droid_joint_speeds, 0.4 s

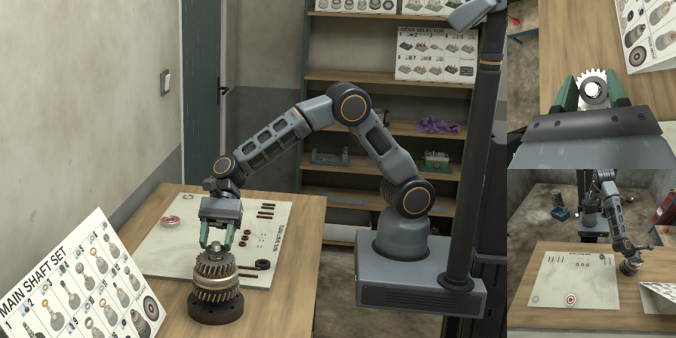R joints -21 31 95 66 54 70, 517 320 180, 1 79 -61, 100 -1 0, 47. Torso joints 528. Base. Camera 269 1510 793, 13 -93 -34, -99 -15 2

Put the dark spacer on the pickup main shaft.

[0.00, 0.07, 0.02, 0.06, -0.04, -0.11, 0.61, 0.000, 0.000, 0.000, 0.000]
